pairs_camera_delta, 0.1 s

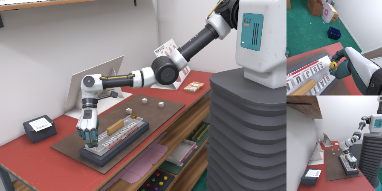R -196 188 981, 8 91 40, -7 41 -91, 21, tips 15 29 124, 24 63 125, 6 66 125, -10 40 61, -21 40 55. Base. Camera 637, -7 -91 -40

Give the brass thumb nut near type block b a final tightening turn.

position x=+1 y=+0 z=+1 rotation rx=+1.0 ry=+12.3 rz=+5.3 grip=-16 thumb thumb_x=+3 thumb_y=+28 thumb_z=-11 index index_x=-2 index_y=-14 index_z=-5 middle middle_x=-1 middle_y=-16 middle_z=-7 ring ring_x=+0 ring_y=+0 ring_z=-2 little little_x=+0 little_y=+0 little_z=-2 | base forward=+0 left=+0 turn_left=+0.0
